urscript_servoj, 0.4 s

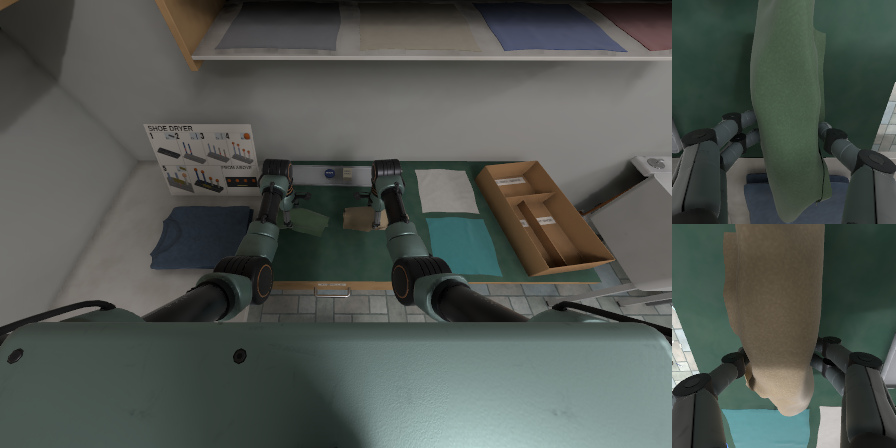R joints 28 -11 63 -10 -92 5, 562 -140 122, 0 0 -100, 100 0 0, 57, tips 0 -43 145, 12 30 147, -12 32 147. L joints 28 -9 64 -8 -92 1, 565 165 120, 0 0 -100, -100 5 0, 60, tips 0 44 145, 12 -35 147, -12 -31 147. Torso joints 911. Base. Head 0 60. Camera 122 0 835, 49 0 -87, 0 -100 0
servoj([0.4905, -0.2003, 1.1058, -0.1744, -1.6021, 0.0850]) # right
rq_move(140) # right
set_thumb([0.000, -0.043, 0.145]) # right
set_index([0.012, 0.030, 0.147]) # right
set_middle([-0.012, 0.032, 0.147]) # right
servoj([0.4925, -0.1510, 1.1098, -0.1341, -1.6042, 0.0183]) # left
rq_move(134) # left
set_thumb([0.000, 0.044, 0.145]) # left
set_index([0.012, -0.035, 0.147]) # left
set_middle([-0.012, -0.031, 0.147]) # left
set_torso([0.911])
set_base([0.000, 0.000, 0.0000])
set_head([0.0003, 1.0516])

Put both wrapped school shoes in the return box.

servoj([0.4940, -0.1986, 1.0836, -0.1732, -1.5848, 0.0882]) # right
rq_move(170) # right
set_thumb([0.000, -0.021, 0.141]) # right
set_index([0.012, 0.012, 0.142]) # right
set_middle([-0.012, 0.014, 0.143]) # right
servoj([0.4949, -0.1495, 1.0901, -0.1331, -1.5867, 0.0200]) # left
rq_move(163) # left
set_thumb([0.000, 0.021, 0.142]) # left
set_index([0.012, -0.015, 0.143]) # left
set_middle([-0.012, -0.016, 0.143]) # left
set_torso([0.936])
set_base([0.000, 0.000, 0.0001])
set_head([-0.0016, 1.0518])
